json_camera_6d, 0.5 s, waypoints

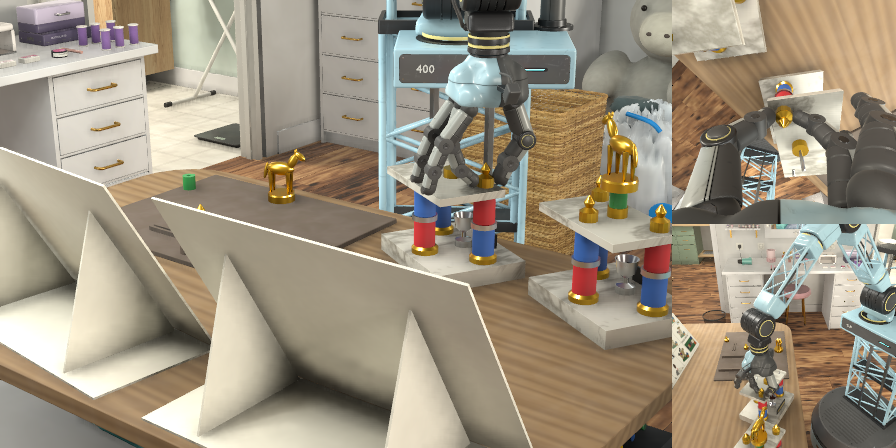R 221 -77 1655, 2 94 33, -98 8 -17, 20, tips 0 -23 176, 30 95 176, 0 21 178, -30 95 176. Camera 659, -2 -94 -34
{"arm": {"position": [0.221, -0.077, 1.655], "rotation": [0.189, 0.324, -0.927, -0.982, 0.084, -0.171], "gripper": 0.020, "thumb": [0.000, -0.023, 0.176], "index": [0.030, 0.095, 0.176], "middle": [0.000, 0.021, 0.178], "ring": [-0.030, 0.095, 0.176]}}

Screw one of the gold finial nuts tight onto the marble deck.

{"arm": {"position": [0.221, -0.079, 1.654], "rotation": [0.264, 0.316, -0.911, -0.964, 0.109, -0.241], "gripper": 0.025, "thumb": [0.000, -0.026, 0.176], "index": [0.030, 0.096, 0.176], "middle": [0.000, 0.023, 0.178], "ring": [-0.030, 0.095, 0.176]}}
